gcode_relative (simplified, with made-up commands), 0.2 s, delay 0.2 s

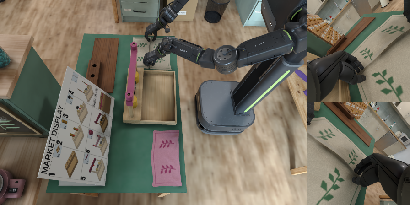R 656 -130 772, 0 0 -100, 100 1 0, 12, tips 12 26 104, 20 50 105, 5 50 105, -8 34 55, -18 33 50. L 655 63 773, 0 0 -100, -100 0 0, 14, tips 12 -24 105, 20 -50 105, 5 -50 105, -8 -34 55, -18 -33 50. Base. Camera 649 783 1644, -2 -47 -88, -100 -3 4

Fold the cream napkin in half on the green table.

T1 G91 G1 X0.4 Y0.1 Z-0.3 A0.0 B0.0 C0.0 S0.0
T1 M100 (ring) 0.0 0.0 -1.3
T1 M100 (little) 0.5 0.0 -1.4
T2 G91 G1 X0.4 Y0.1 Z-0.3 A0.0 B0.0 C0.0 S0.0
T2 M100 (thumb) 1.0 -3.9 -1.6
T2 M100 (index) -0.2 2.5 -1.2
T2 M100 (middle) 0.0 2.5 -1.2
T2 M100 (ring) 0.0 0.0 -1.3
T2 M100 (little) 1.0 0.0 -0.3
